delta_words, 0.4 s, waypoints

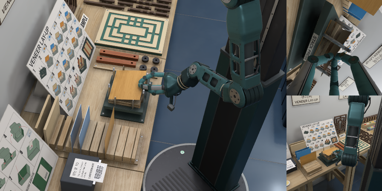R 95 1383 1269, -95 24 17, -24 -97 4, 2, tips 0 -11 152, 7 4 152, -7 4 152. Base. Camera 1487, 5 75 66, 100 -7 0

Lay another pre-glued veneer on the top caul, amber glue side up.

R right 0 tipaway 0 open 7t500497499i502502499m498502499 B500500500
